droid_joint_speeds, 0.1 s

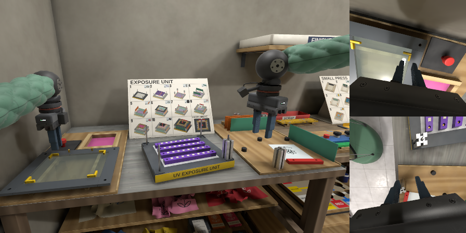R joints 36 74 -61 126 64 -78 -29, 535 -398 134, 1 0 -100, 98 -17 1, 40. L joints 48 15 -40 63 37 -96 91, 948 162 75, 0 1 -100, 91 -41 0, 20. Torso joints 828. Base. Camera 213 161 353, 80 -54 -28, -56 -83 0

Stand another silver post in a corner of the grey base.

[-0.18, 0.27, -0.08, 0.03, -0.08, 0.27, -0.24, 0.64, 0.01, -0.01, 0.00, -0.03, 0.00, 0.01, -0.01, 0.82, -0.001, 0.000, 0.000, 0.01]
